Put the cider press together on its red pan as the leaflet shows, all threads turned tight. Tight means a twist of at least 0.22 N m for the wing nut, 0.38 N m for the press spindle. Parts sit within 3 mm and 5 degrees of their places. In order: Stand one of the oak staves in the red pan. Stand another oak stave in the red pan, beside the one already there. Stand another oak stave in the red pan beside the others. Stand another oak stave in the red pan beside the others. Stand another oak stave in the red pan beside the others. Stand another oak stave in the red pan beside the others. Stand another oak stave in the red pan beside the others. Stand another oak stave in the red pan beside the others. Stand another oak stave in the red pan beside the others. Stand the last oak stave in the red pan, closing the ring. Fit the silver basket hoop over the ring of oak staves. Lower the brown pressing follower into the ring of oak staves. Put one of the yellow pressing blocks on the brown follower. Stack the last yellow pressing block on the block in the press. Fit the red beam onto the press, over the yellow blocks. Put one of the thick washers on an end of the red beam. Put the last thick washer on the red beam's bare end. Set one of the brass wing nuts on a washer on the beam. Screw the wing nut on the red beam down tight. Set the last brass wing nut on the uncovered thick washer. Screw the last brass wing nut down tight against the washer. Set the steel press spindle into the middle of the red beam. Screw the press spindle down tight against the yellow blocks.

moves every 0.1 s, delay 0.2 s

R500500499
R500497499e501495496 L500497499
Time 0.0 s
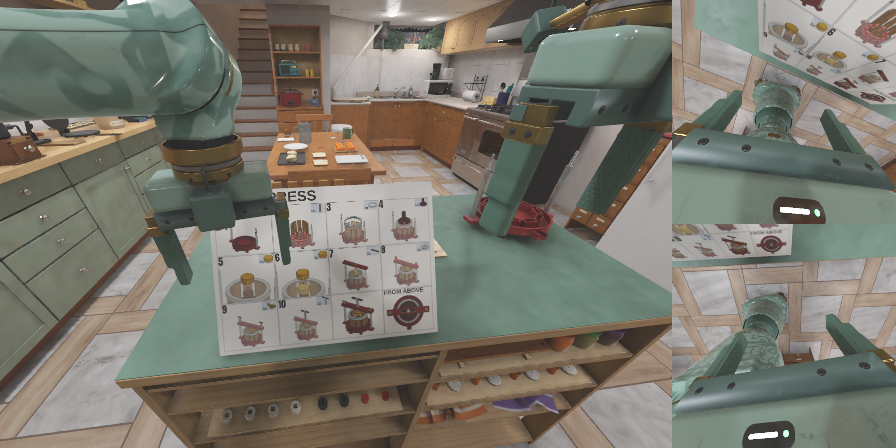C532 R547525296500600501596500529110e610503285 L468550308500600501596500529110e410501264 E483532

R500491498e502486491 L500490498e503486494
R501482497501500500500e502478488 L500481497501500500500e506475490
R501476497e501472487 L501475497e507471489
R500473498e500468485 L501473498e508472491
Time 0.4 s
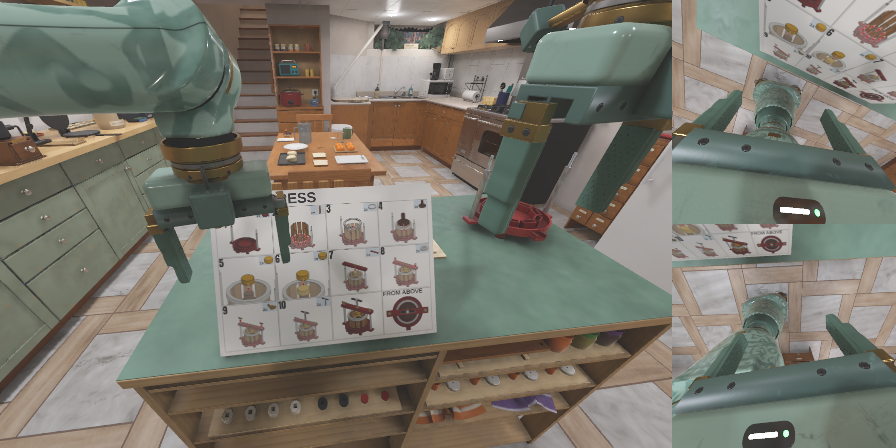C532 R546525297500600501596500529110e610501283 L467550308500600501596500529110e411498263 E483532

R499474500e500468485 L500474500e507474492
R500477500e500470486 L500478500e506477494
R500480499e501470485 L500480500e505479495
R500480499e500468483 L500480500e505480496
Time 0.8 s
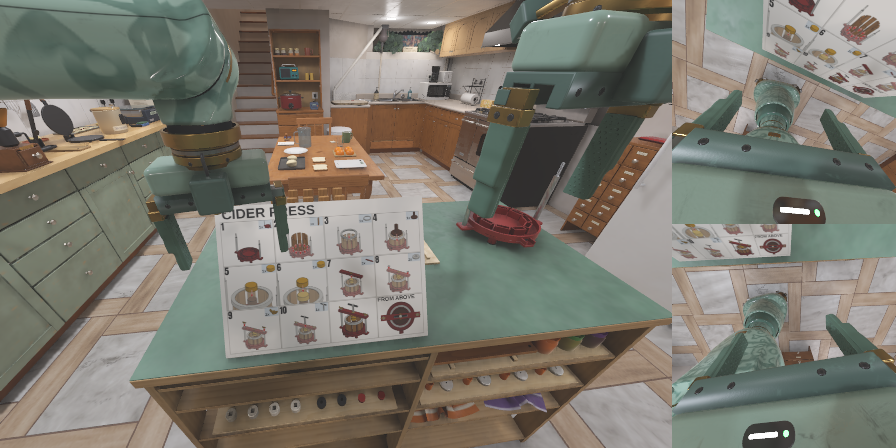C532 R545523301500600501596499530110e609498281 L466548313500600501596500529110e412498264 E483532

R499480500e500469485 L500480500e504480496
R499479500500501501500e499470487 L500480500e504479496
R499481501e499472490 L500481501e504480497
R500485500e501477494 L500486501e503483498
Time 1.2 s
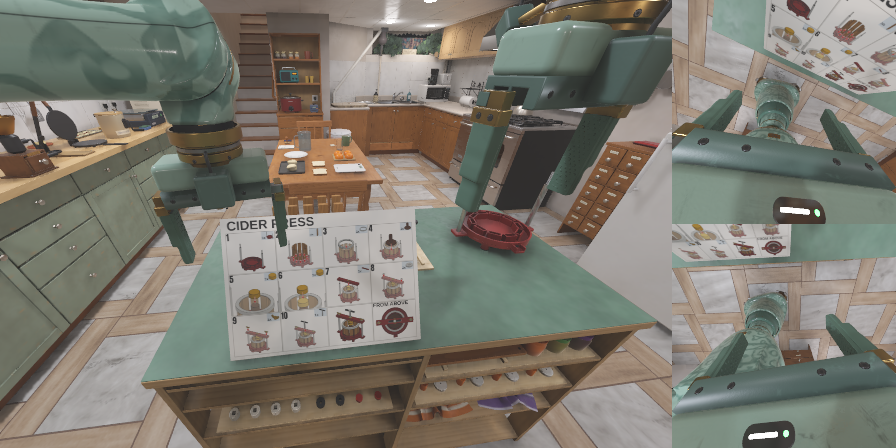C532 R544524305500600501596500529110e607493278 L465549316500600501596500529110e413497265 E483532

R500492499 L499493501
L499498500499500500500
hold
hold
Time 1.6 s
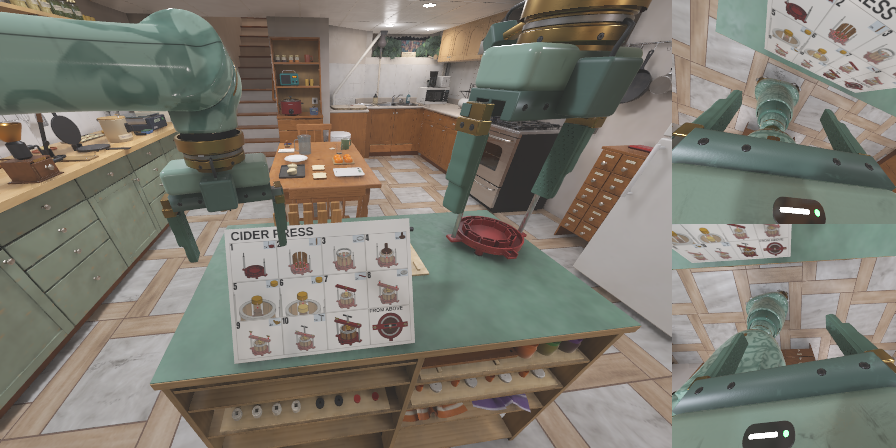C532 R543526307500600501596500529110e607493279 L464551319500600501596500529110e413499267 E483532

hold
L500499499
B501500497
B502501491
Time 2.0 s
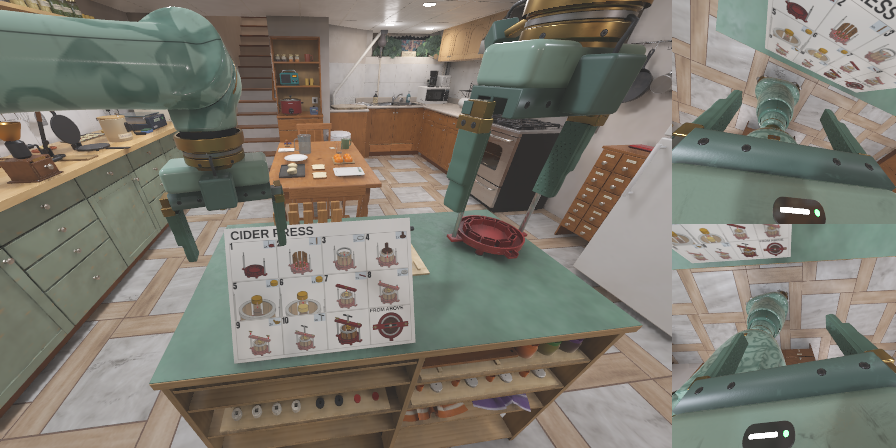C532 R543526307500600501596500529110e607492279 L464551318500600500596500529110e413498267 E483532

B504501483
B506501475
B508502468
B509503461
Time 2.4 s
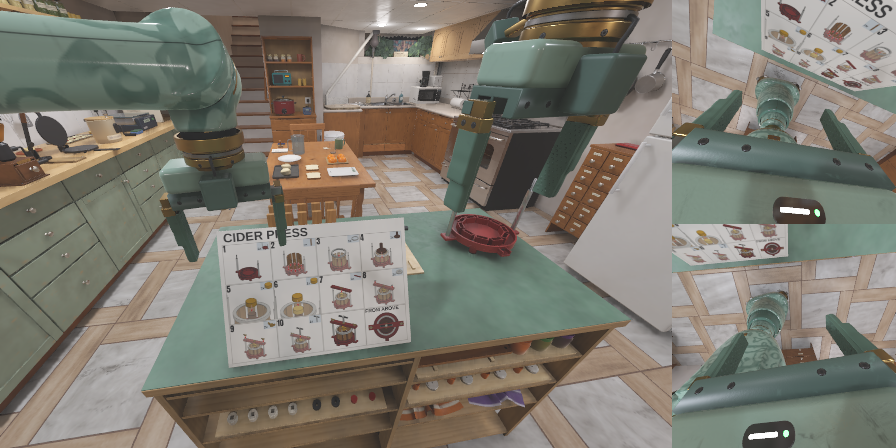C532 R543526307500600501596500529110e607492279 L464551319500600500596500529110e413498267 E483532

B511503453
B513503446
B514503440
B515504435
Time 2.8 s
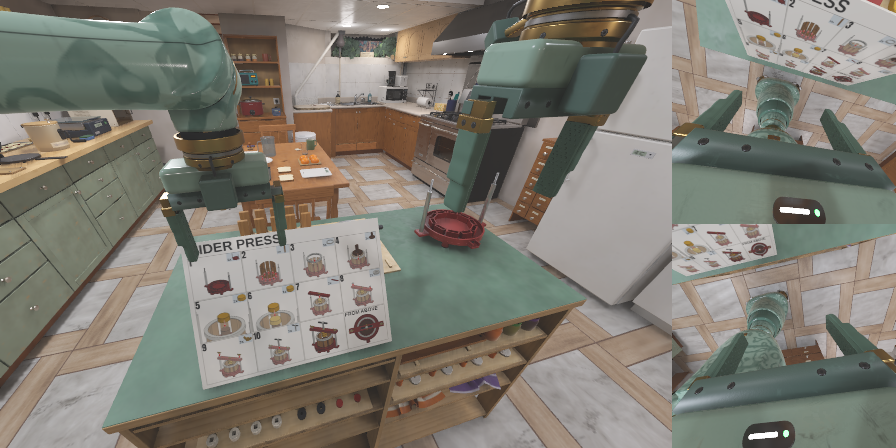C532 R543526307500600501596500529110e606492280 L464551319500600500596500529110e413498264 E483532

B517504430
B518504425
B519504422
B519505418
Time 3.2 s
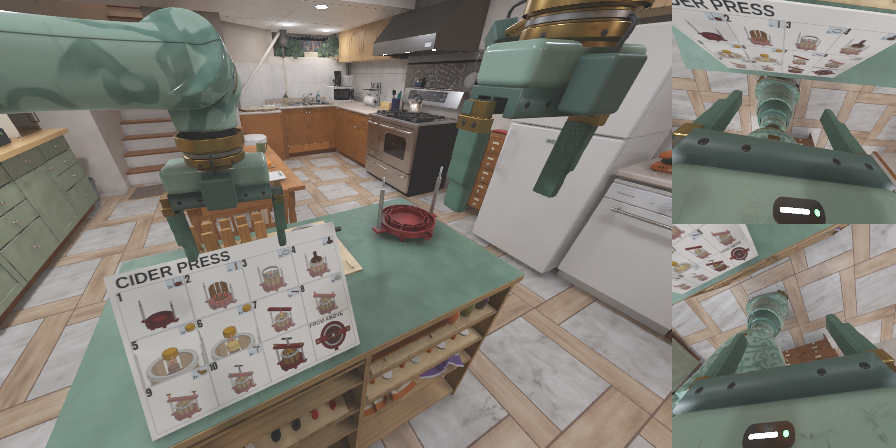C532 R543526307500600501596500529110e606492281 L464551319500600500596500529110e413498264 E483532

B520505416
B521504414
B521504413
B521504413
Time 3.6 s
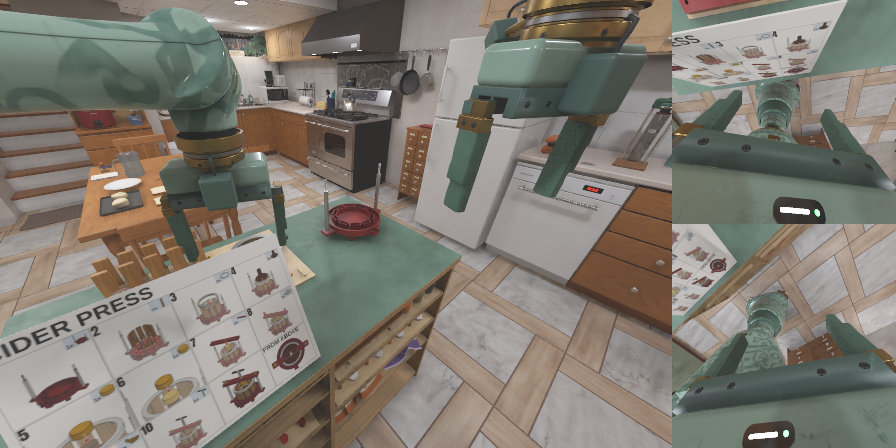C532 R543526307500600501596500529110e607492279 L464551319500600500596500529110e414498267 E483532

B521505413
B520505414
B520504416
B520504419
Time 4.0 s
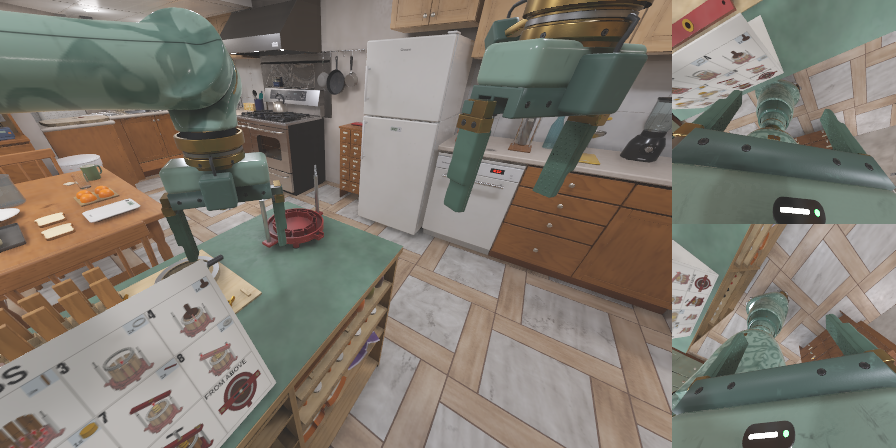C532 R543526307499600501596500529110e607492278 L464551318500600500596500529110e414498267 E483532

B518504423
B517504427
B516504432
B515504437
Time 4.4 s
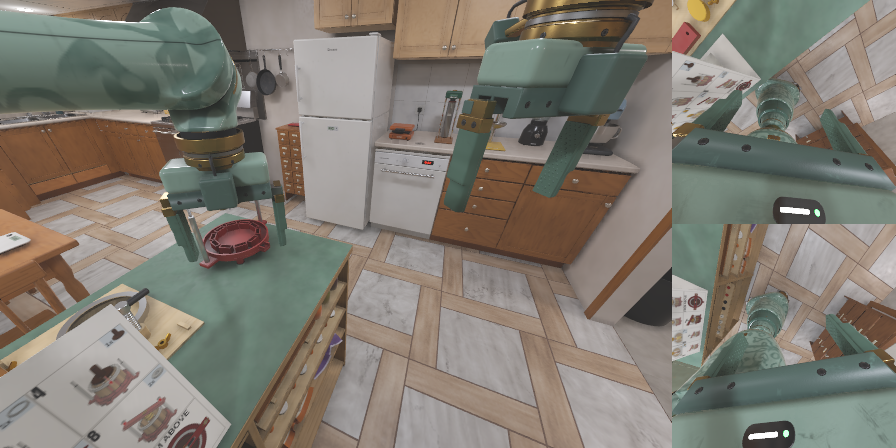C532 R543526307499600501596500529110e607492278 L464551318500600500596500529110e413498267 E483532

B514503442
B513503448
B511503456
B509502463
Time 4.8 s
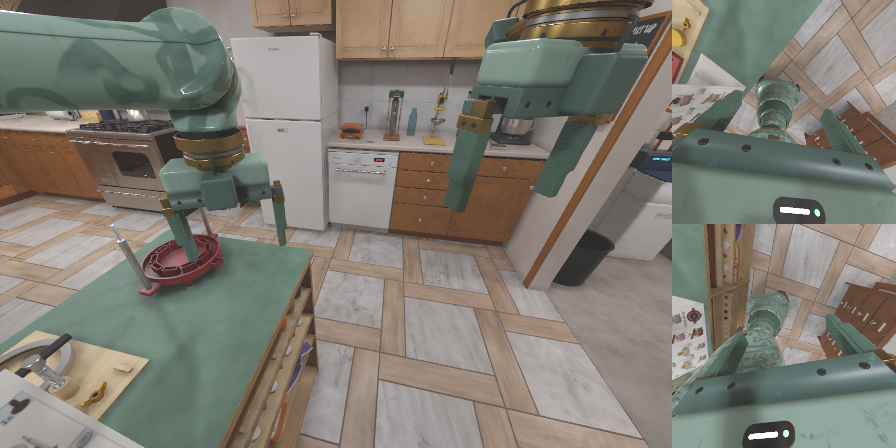C532 R543526307499600501596500529110e606492280 L464551318500600500596500529110e413498265 E483532

B507502470
B505502478
B503501486
hold
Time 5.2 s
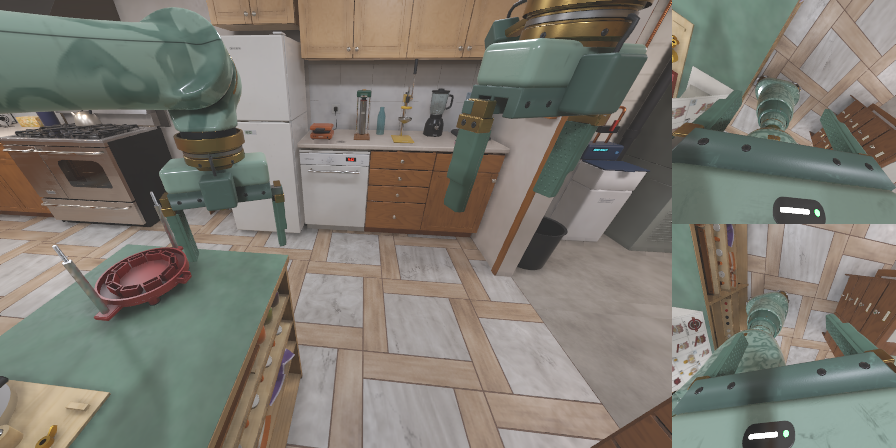C532 R543526307499600501596500529110e607492278 L464551318500600500596500529110e413498267 E483532

hold
hold
hold
hold
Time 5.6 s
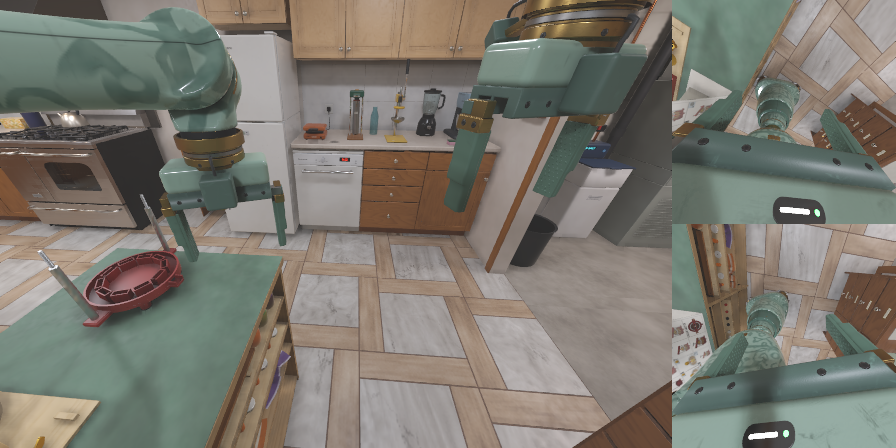C532 R543526307500600501596500529110e607492279 L464551319500600500596500529110e413498267 E483532

hold
E505500
E523498
E552496
E586494
E616492
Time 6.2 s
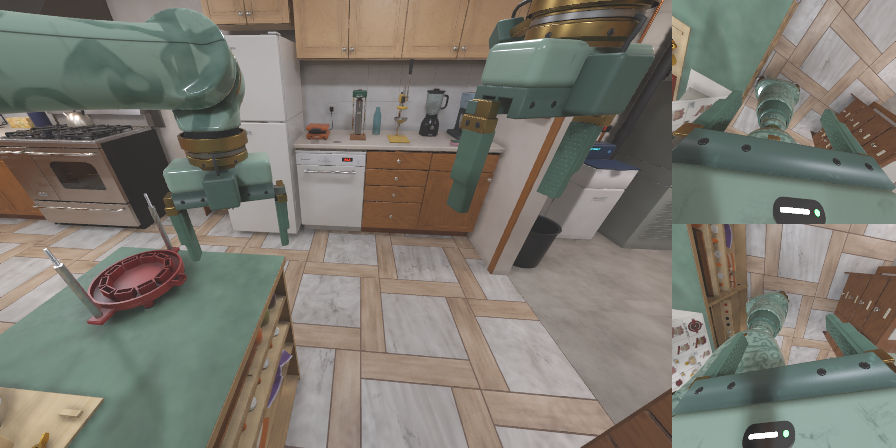C532 R549526303500600501598500522110e610492270 L471551321500600500598500522110e417499273 E487532

E640490
E655489
E659489
E653489
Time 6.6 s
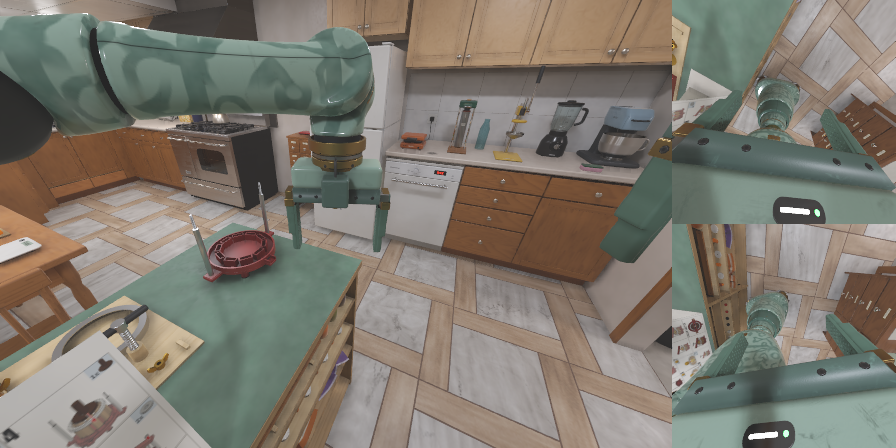C530 R578526273500600501597500477110e618493217 L515552323500600500597500477110e445499304 E513530

E637490
E611492
E578494
hold
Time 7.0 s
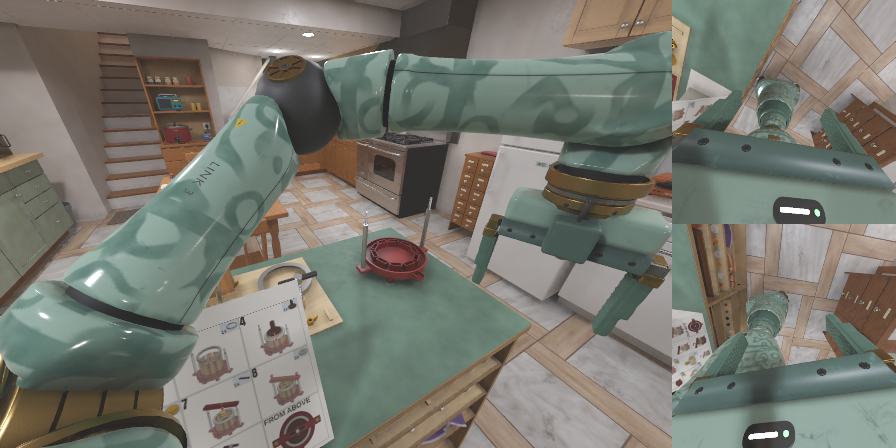C528 R590528217501600501565500424110e590494148 L570553294500600500565500424110e502500320 E549527

hold
hold
hold
hold
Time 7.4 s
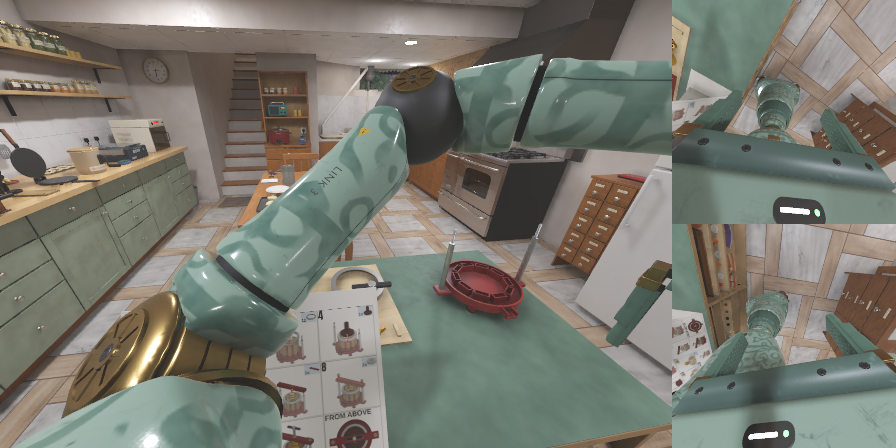C527 R587528199501600501548500412110e572495131 L582553278500600500548500412110e521501318 E561526

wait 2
R501506495500502500500e505509495 L495501508
R504515489500506500500e510519490 L489504518500501500500
R507526482500510500500e514532483 L482507532500502500500
R510535476500513500500e515544478 L476509544500503500500
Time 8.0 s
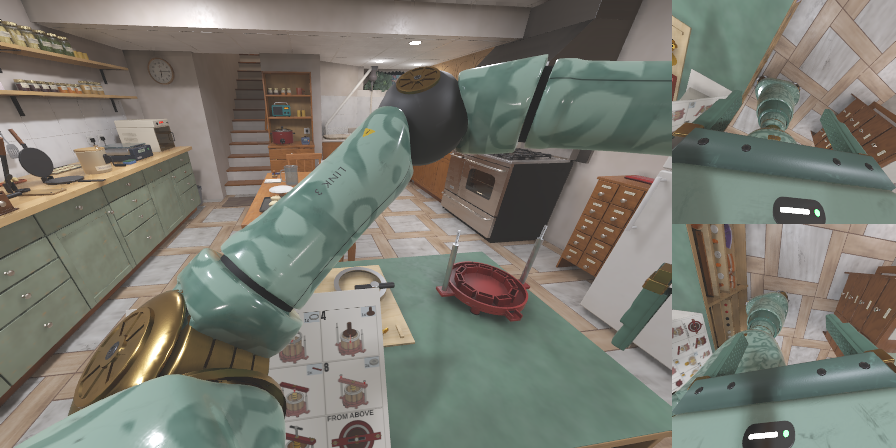C527 R587530197501600501546500411110e574499128 L581554280501600500548500412110e519501321 E561526

R512544469500517501500e510552473 L470510553500503500500
R513549465499519501500e502555470 L467512558500503500500
R513551463499520500500e494556470 L465512560500503501500
R513550464499519500500 L465513561500503501460
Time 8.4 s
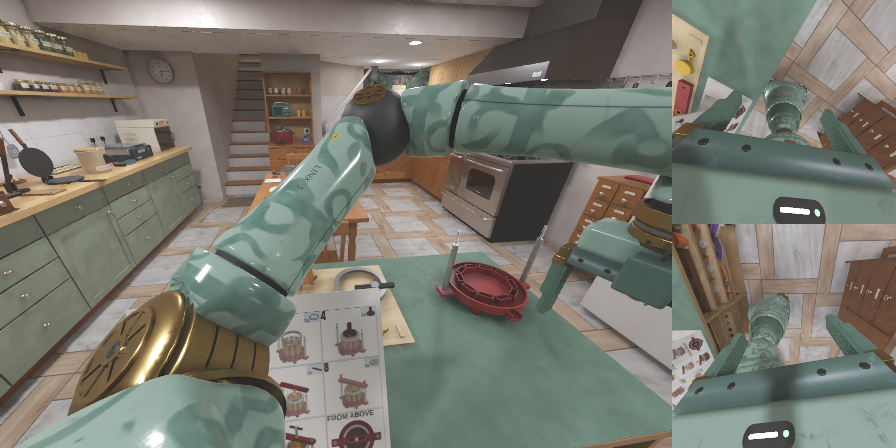C527 R591546186500600501526501403110e578519117 L571558299501600500544499410110e505507337 E561526

R512546468499518500500 L465513561500503501460
R511540473499515500500 L465513560501503501460
R508529480499511500500 L463513559501504500466
R505519486500507500500 L461513558500504500500
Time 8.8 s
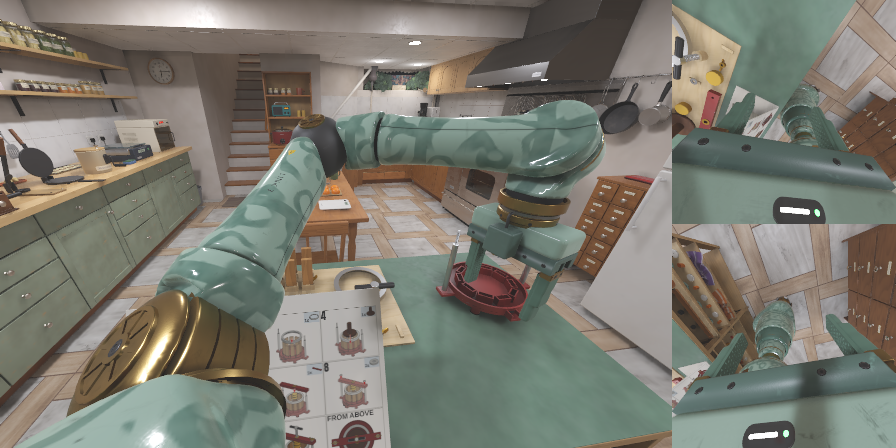C527 R597568170500600501497501400110e572539108 L555564328501600500540499408053e485516349 E561526

R502509493500504500500 L459513557500504501500
L457513555501503501500
R501500499 L454513553501503501500
L452514551501503500500
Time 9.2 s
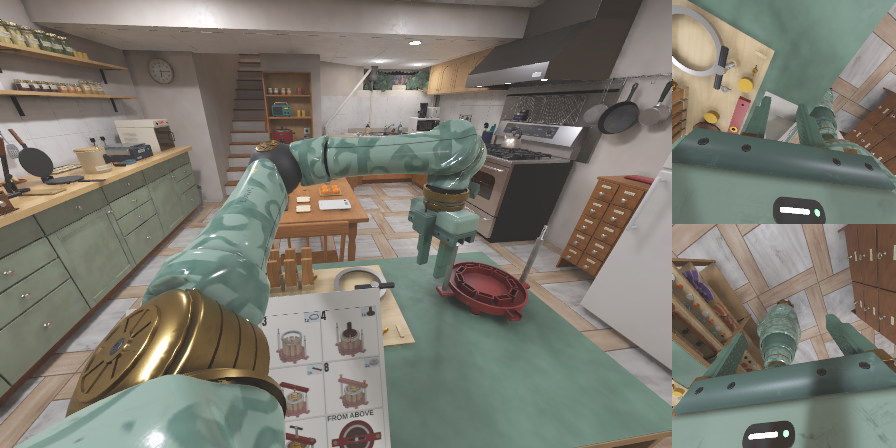C527 R599573167500600501490501401110e569544106 L540569348501600499535499406036e466526354 E561526

L449514549501504500500
L447513546501504501500
L445513544500503501500
L444513541500503500500
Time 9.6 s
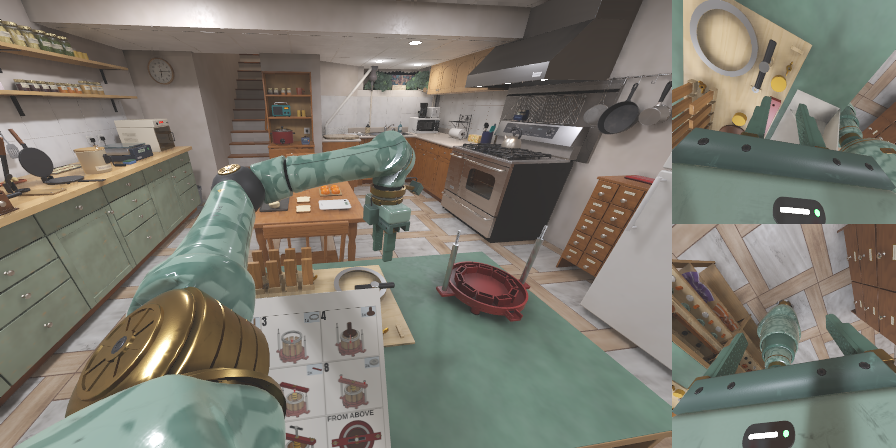C527 R599573166500600501490501401110e569544106 L520575369501600500530499405036e449536353 E561526

L441513538501504500500
L439513535501504501500
L438513533501503501500
L437513531501503501500e477518485
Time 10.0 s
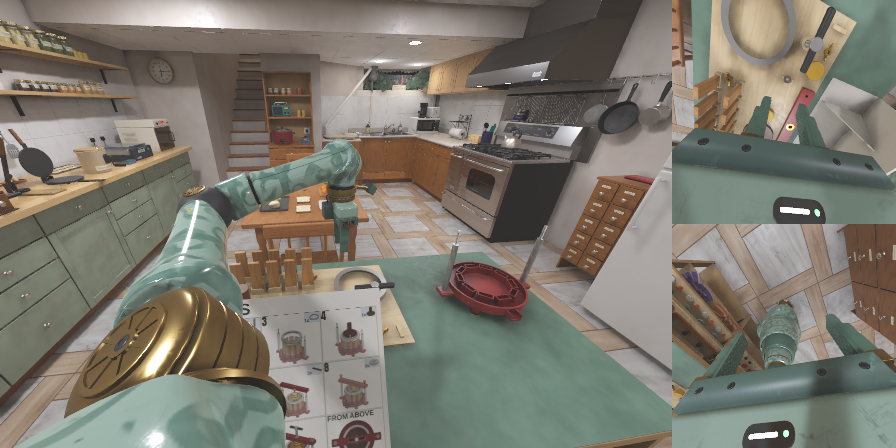C527 R599573166500600501490501401110e569544106 L496581386501600500525499403036e434544348 E561526

L435513528501503500500
L435513526500504500500
L434512525500504501500
L434512525501503501500e492514492
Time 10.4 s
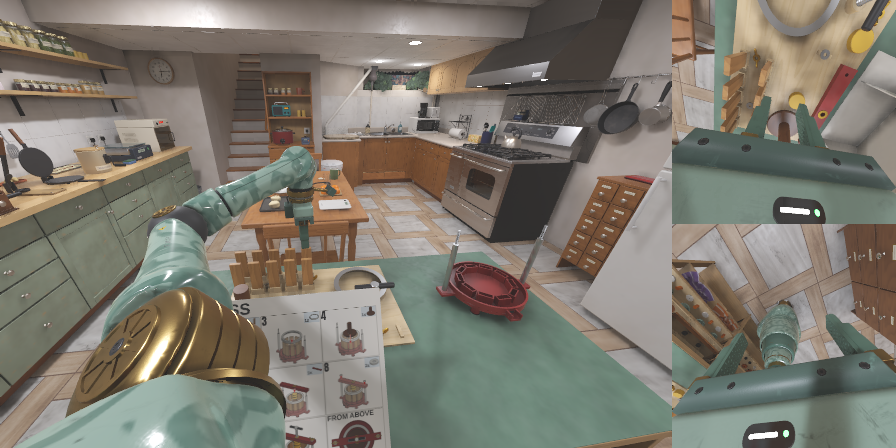C527 R599573166500600501490500401110e569544106 L470586398501600500521499402036e425551342 E561526

L433512525501503501500
L435513524501503501500
L439512522501503501500
L446510520501503501500
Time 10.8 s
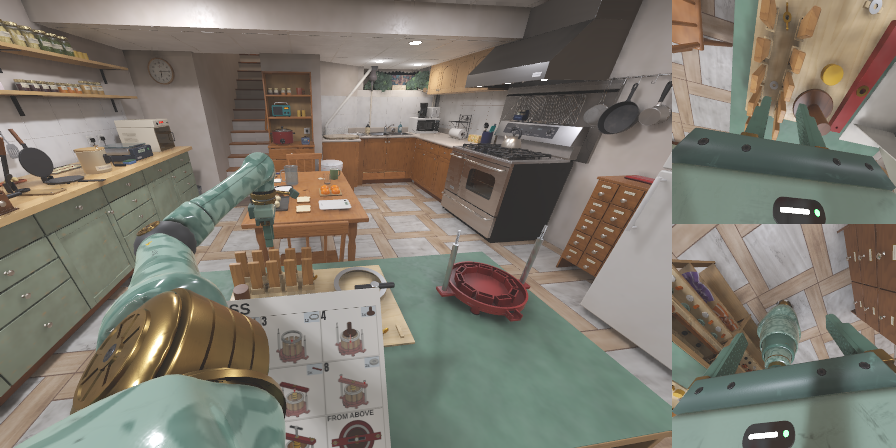C527 R599573166500600501490501401110e569544106 L443592408501600499516499401036e424554341 E561526

L459506515
L473504510
L486501505
hold
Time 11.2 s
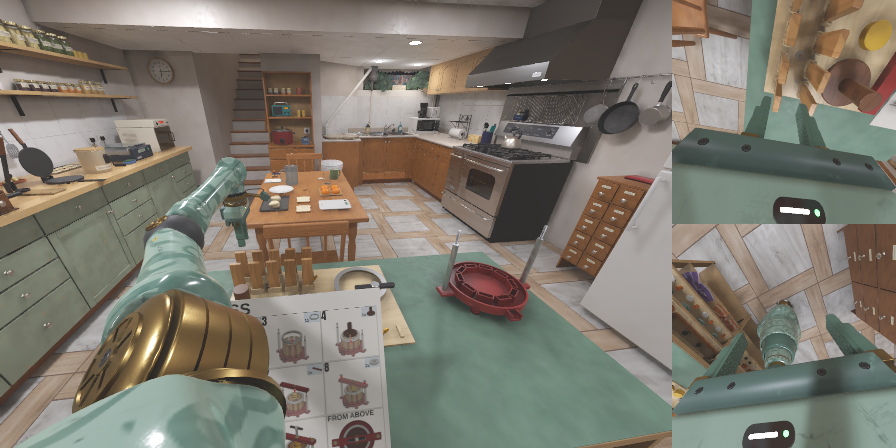C527 R599573166500600500490500401110e569544106 L422596415501600499513499401036e428551344 E561526

L499499501
hold
hold
hold
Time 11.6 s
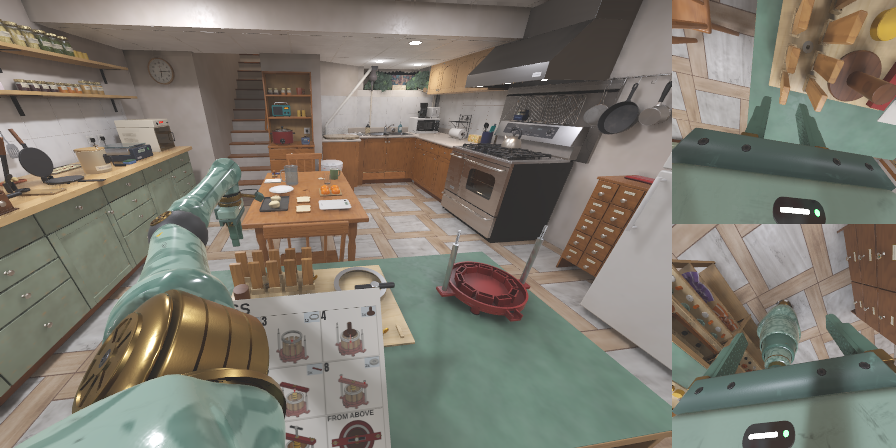C527 R599573166500600500490500401110e569544106 L420597415500600500513500401036e428551344 E561526

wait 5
L500500500500501500500
Le497493499
hold
L500499500e497491499
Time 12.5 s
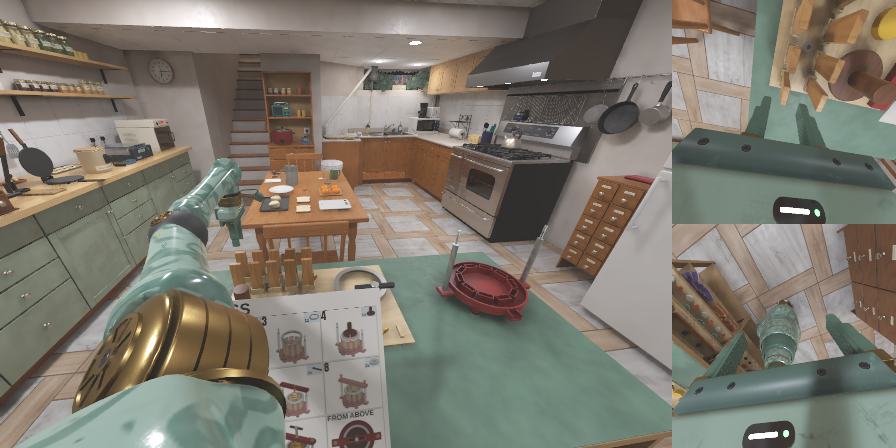C527 R599573166500600500490500401110e569544106 L421597416500600500512500401036e428550344 E561526

Le498493499
L500500500e497492500
Le498494500
Le498493499
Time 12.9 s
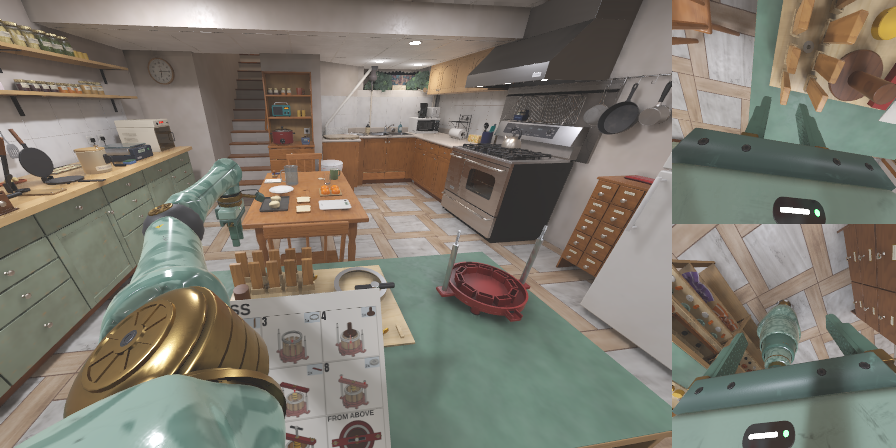C527 R599574167500600500490500401110e569544106 L421597416500600500512500401036e427547344 E561526

Le498492499
Re500501500 L500500499e499491499
Le499489499
hold
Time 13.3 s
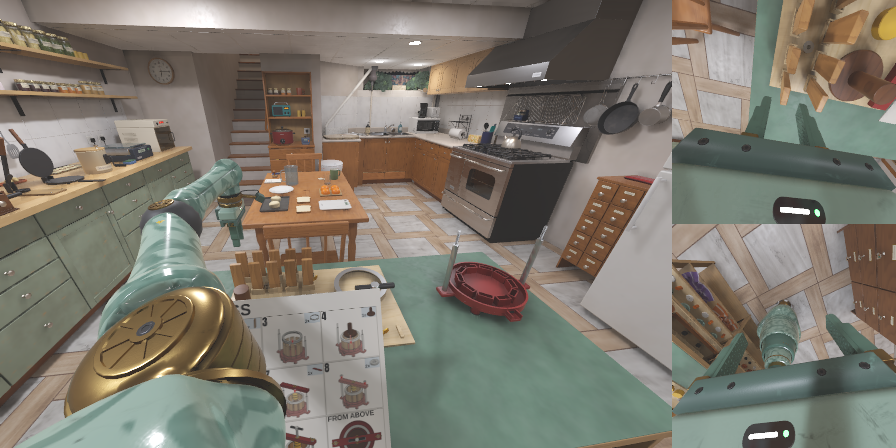C527 R599574167500600500490500401110e569544106 L421597416500600500512500401036e427544344 E561526

Le501493500
hold
hold
hold
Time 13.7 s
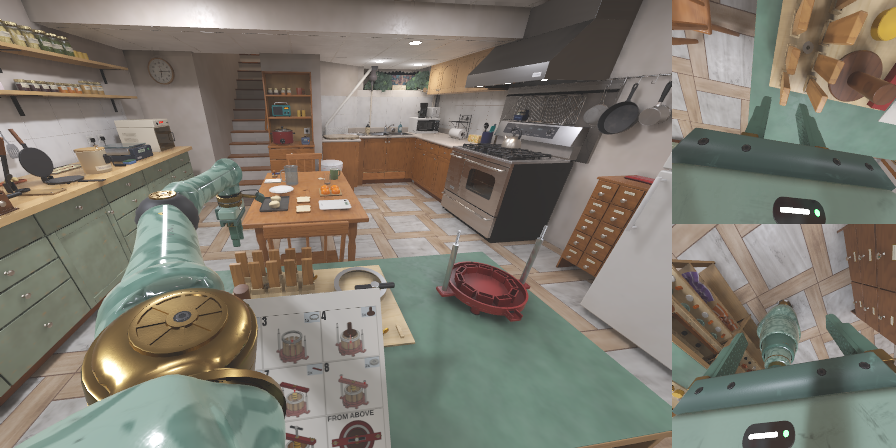C527 R599573166500600500490500401110e569544106 L421596416500600500512500401036e426541344 E561526

L499500500
hold
L500504500
L499512499
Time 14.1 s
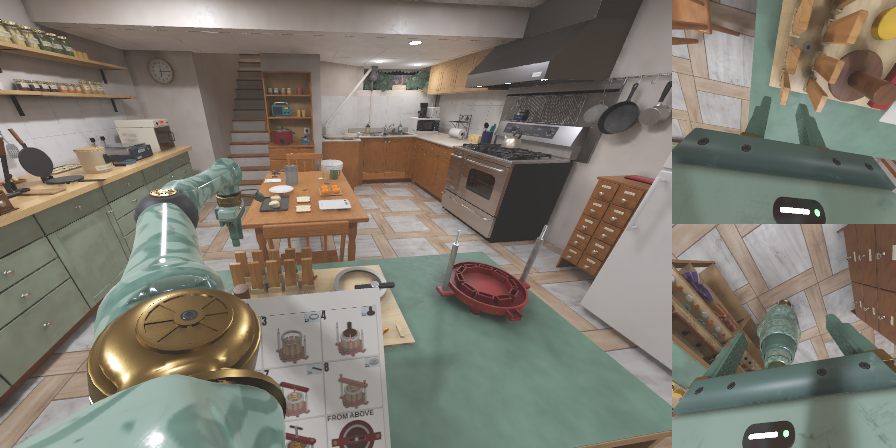C527 R599573166500600500490500401110e569544106 L421596416500600500512500401036e426541344 E561526

L498523498
L497533498
L498535498
L498528499
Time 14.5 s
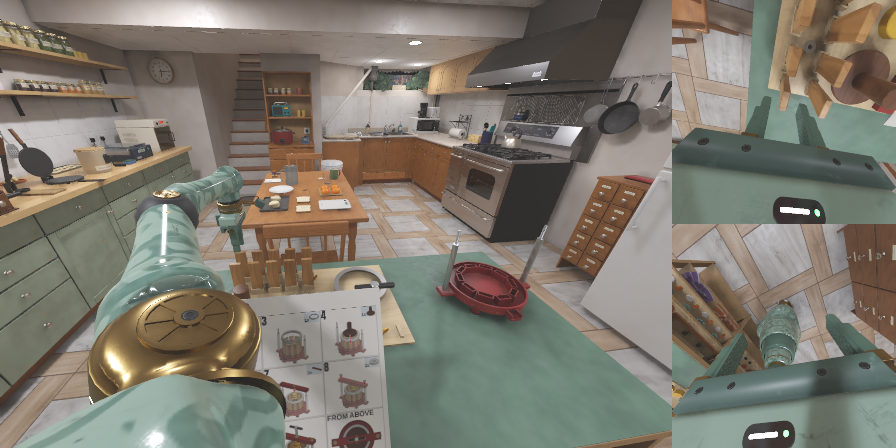C527 R599573166500600500490500401110e569544106 L420605415500600500512500401036e427542344 E561526

L499517499
L500507500
hold
hold
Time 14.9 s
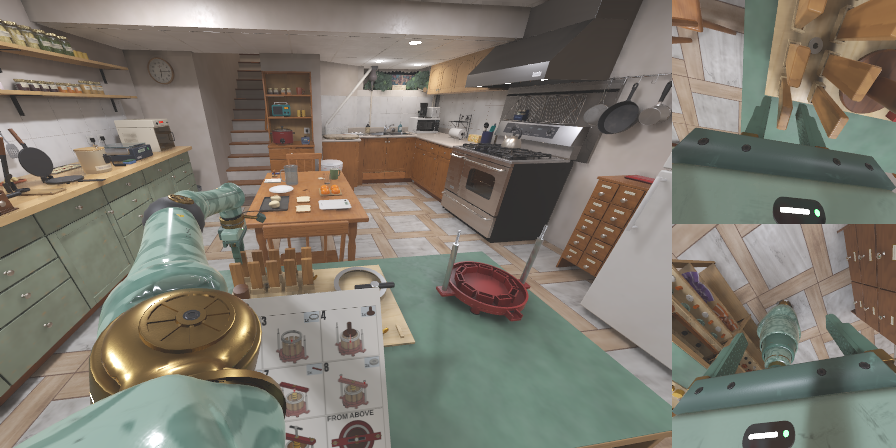C527 R599573166500600500490500401110e569544106 L420614415500600500512500401036e428544345 E561526

L499500500500499500464
hold
L500499499500500500500
hold
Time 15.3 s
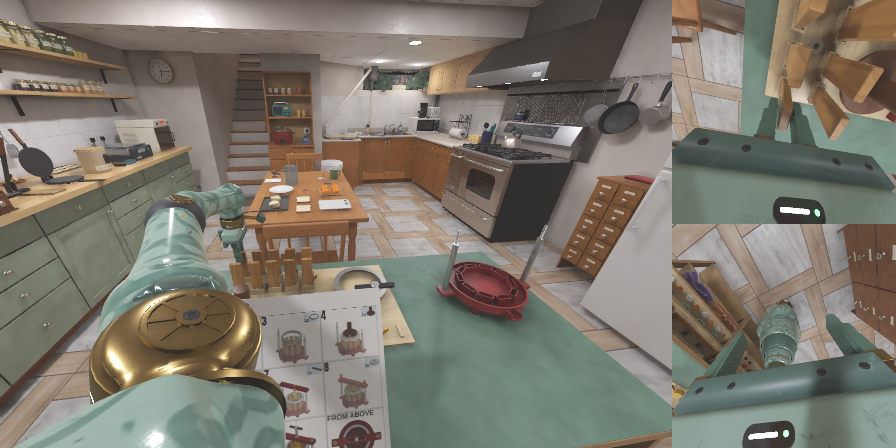C527 R599573166500600500490500401110e569544106 L420614415500600500513500401012e428544345 E561526

hold
L500500500
hold
hold
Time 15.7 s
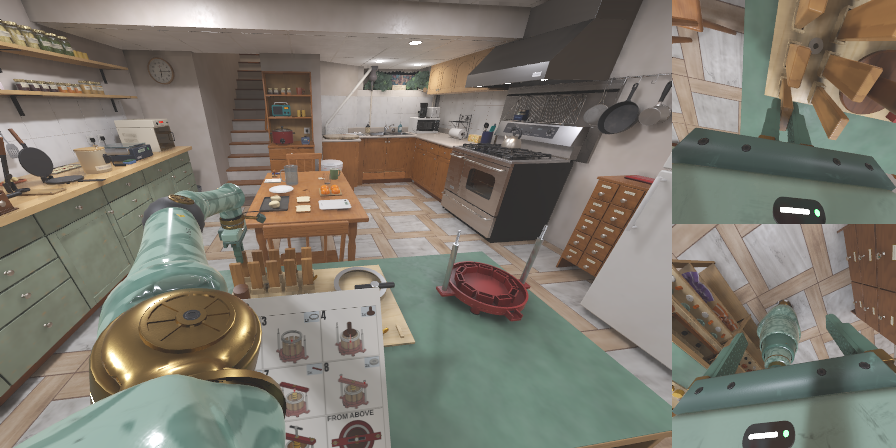C527 R599573166500600500490500401110e569544106 L420614415500600500512500401012e428544345 E561526

hold
L500492500
L500482500
L500469500
L500458499
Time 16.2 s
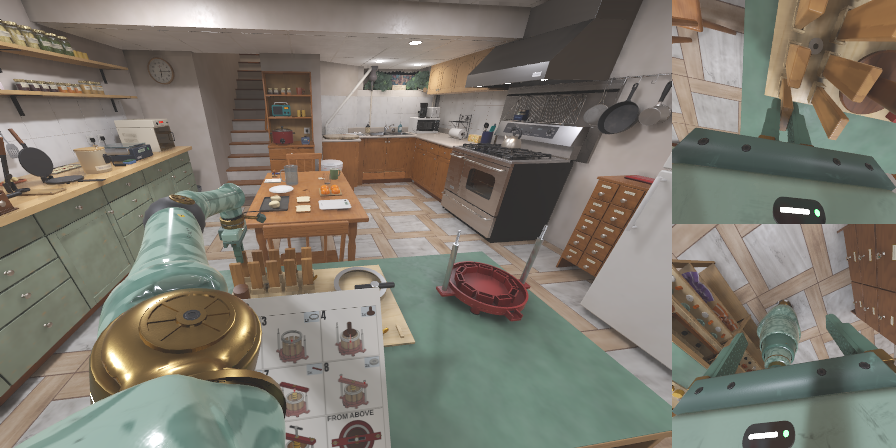C527 R599573166500600500490500401110e569544106 L420612415500600500512500401012e427543344 E561526

L500448500
L500442500
L501445500
L501453500
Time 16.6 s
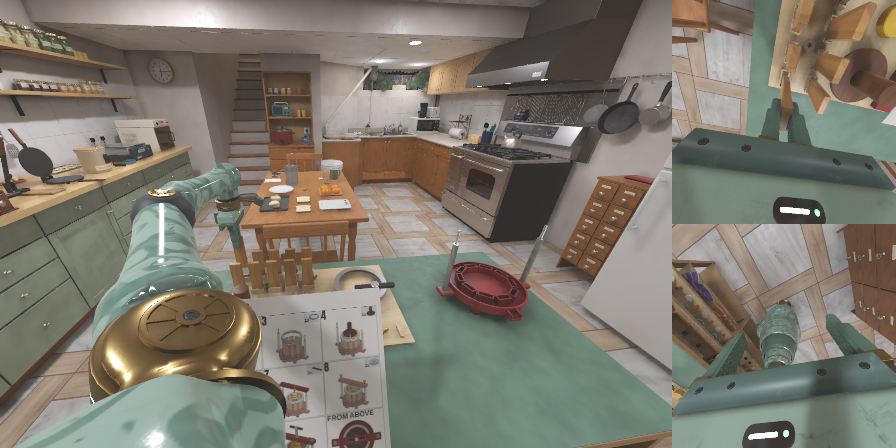C527 R599573166500600500490500401110e569544106 L420593415500600500512500401012e426539343 E561526

L500466500
L500478500
L500490500
L500497500
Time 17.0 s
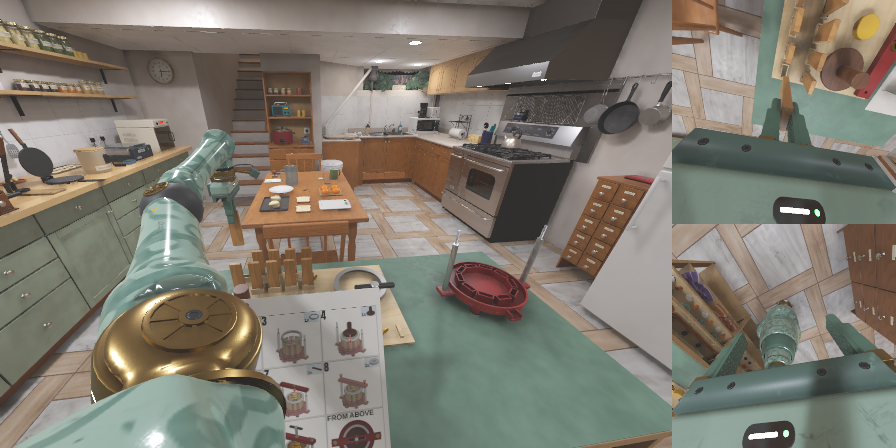C527 R599573166500600500490500401110e569544106 L420575415500600500513500401012e430538346 E561526

hold
hold
hold
B502499499
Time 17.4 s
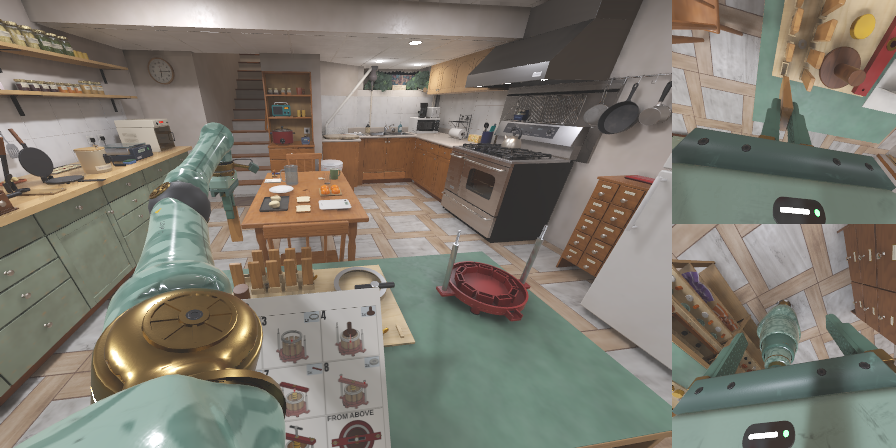C527 R599573166500600500490500401110e569544106 L420574415500600500512500401012e431538346 E561526

B505498499
B508497499
B511496499
B515495499
B518494498
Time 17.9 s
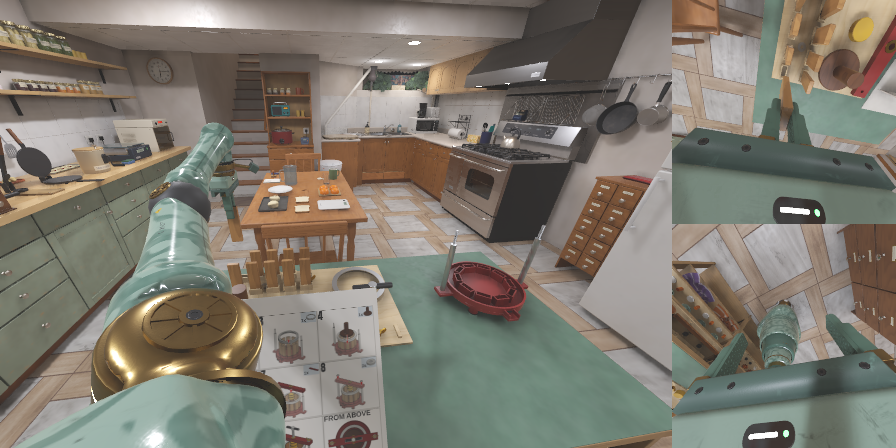C527 R599573166500600500490500401110e570544106 L420574415500600500512500401012e432538346 E561526

B521492498
B524491497
R500500500 B527490497
B530490497
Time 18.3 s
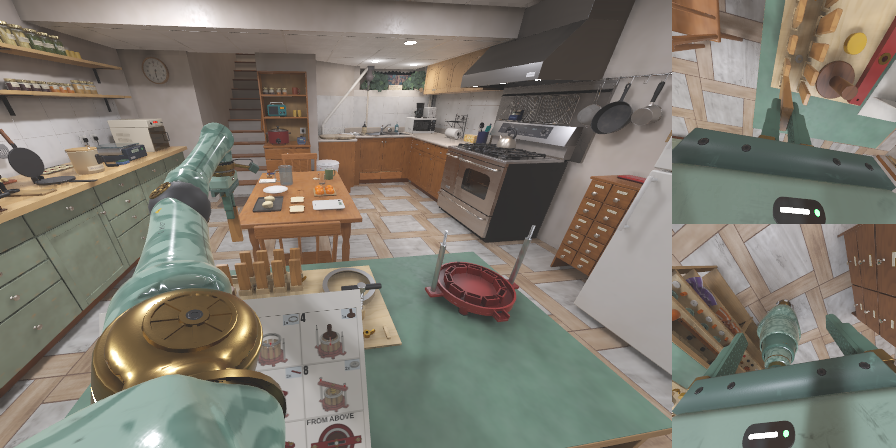C527 R599573166500600500490500401110e570544106 L420574415500600500512500401012e433538347 E561526

B532489497
B533488497
B535487496
B536487496
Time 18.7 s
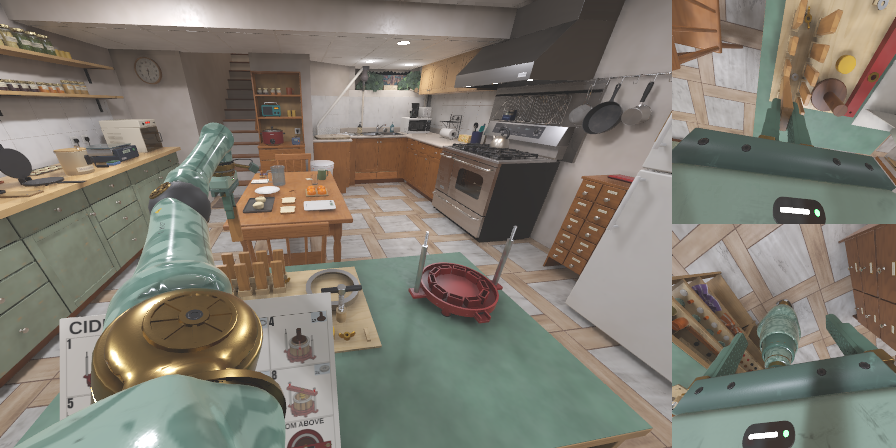C527 R599573167500600500490500401110e569544106 L420574415500600500512500401012e431538346 E561526

B537487496
B537486496
B538486496
B538486496
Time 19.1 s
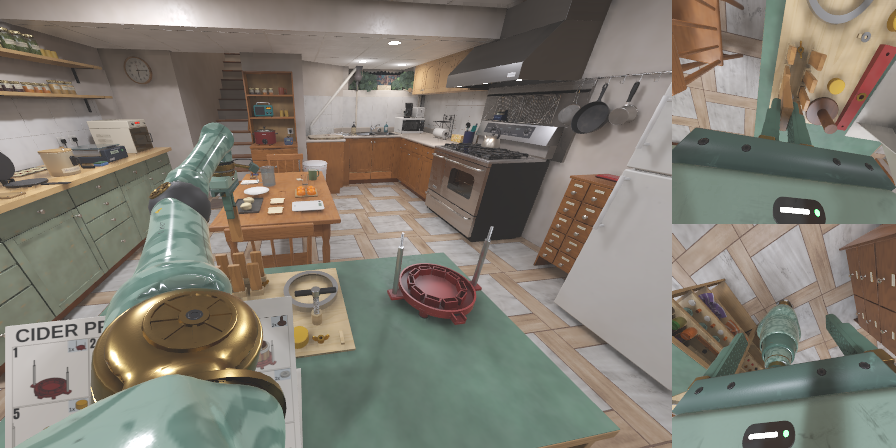C527 R599573167500600500490500401110e571544106 L420574415500600500512500401012e434538347 E561526

B538487496
B537487496
B535487497
B534487497
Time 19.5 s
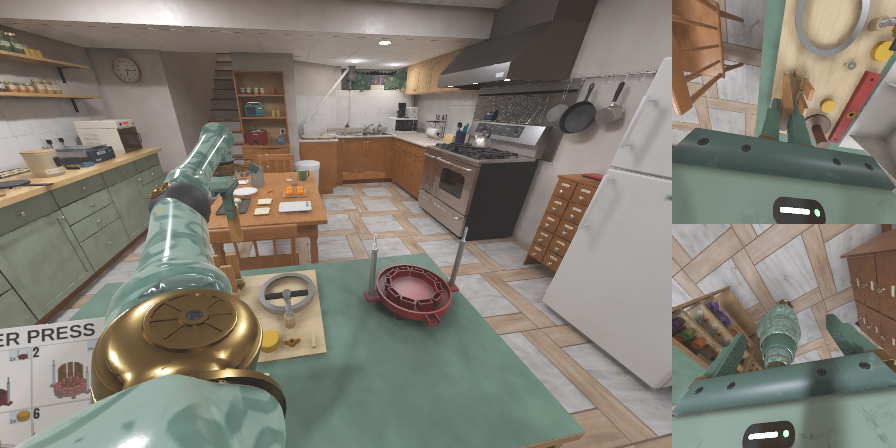C527 R599573167500600500490500401110e569544106 L420574415500600500512500401012e431538346 E561526

B532488497
B531489496
B529490497
B526491497
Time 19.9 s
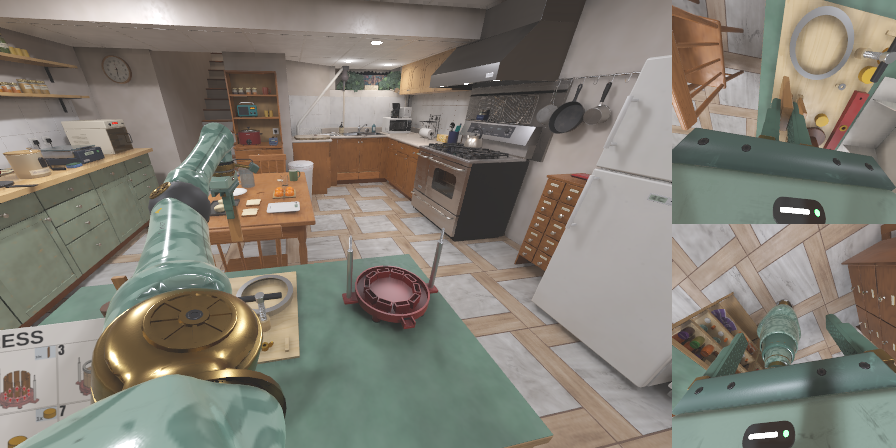C527 R599573167500600500490500401110e570544106 L420574415500600500512500401012e433538347 E561526

B523492498
B520493498
B517494498
B514495498
